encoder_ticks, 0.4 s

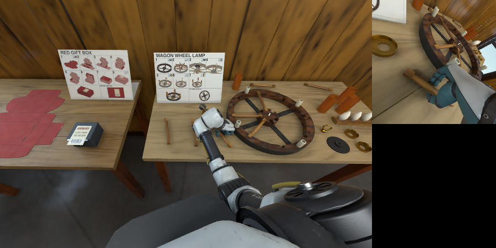R joints 15 6 80 -28 -89 76, 449 -373 816, -5 3 -100, 19 -98 -4, 30, tips 15 25 125, 23 72 125, 6 68 125, -10 40 61, -22 40 56. Torso joints 407. Base. Camera 67 -29 1503, 58 -21 -78, -34 -94 0
2218,2119,2958,1725,1037,2915,30,15,25,125,23,72,125,6,68,125,-10,40,61,-22,40,56,407,0,0,2048

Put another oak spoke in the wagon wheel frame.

2254,2113,2964,1716,991,2906,27,15,26,125,23,68,125,6,69,125,-10,40,65,-22,41,57,407,0,0,2048
